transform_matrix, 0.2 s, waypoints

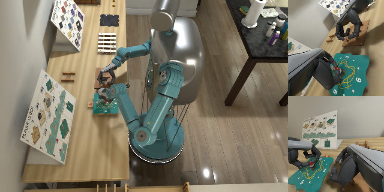R 394 16 64, -1 79 -62, 100 1 0, 8, tips 18 31 106, 18 64 108, 6 44 74. L 395 127 49, 0 0 -100, -83 56 0, 2, tips 18 -34 106, 19 -57 108, 6 -45 63. Base. Camera 313 1066 1333, -9 -60 -79, -100 4 8
right matrix: -0.006 1.000 -0.008 0.394 0.618 0.010 0.786 0.016 0.786 0.000 -0.618 0.064; gripper: 0.008; thumb: 0.018 0.031 0.106; index: 0.018 0.064 0.108; middle: 0.006 0.044 0.074
left matrix: -0.562 -0.827 -0.005 0.395 -0.827 0.562 -0.002 0.127 0.005 0.003 -1.000 0.049; gripper: 0.002; thumb: 0.018 -0.034 0.106; index: 0.019 -0.057 0.108; middle: 0.006 -0.045 0.063
base: 0.000 0.000 0.000

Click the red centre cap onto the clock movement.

left matrix: -0.562 -0.827 -0.005 0.395 -0.827 0.562 -0.002 0.127 0.004 0.003 -1.000 0.048; gripper: 0.000; thumb: 0.019 -0.040 0.103; index: 0.020 -0.048 0.102
